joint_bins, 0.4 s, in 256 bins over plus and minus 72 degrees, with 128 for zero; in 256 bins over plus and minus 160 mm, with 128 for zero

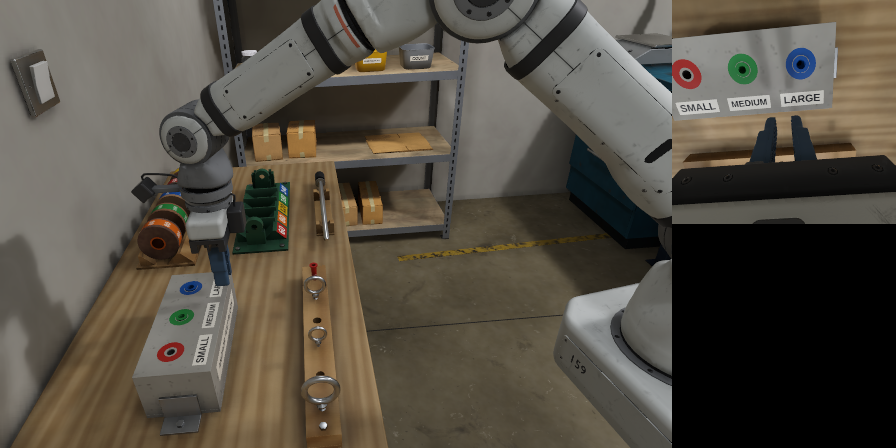R joints 27 43 78 0 58 -17, 631 -285 123, 1 0 -100, -17 -98 0, 16. Torso joints 532. Base. Camera 588 312 535, -20 -84 -50, -97 25 -4

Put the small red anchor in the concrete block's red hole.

141 116 150 128 118 115 67 128 128 128 128
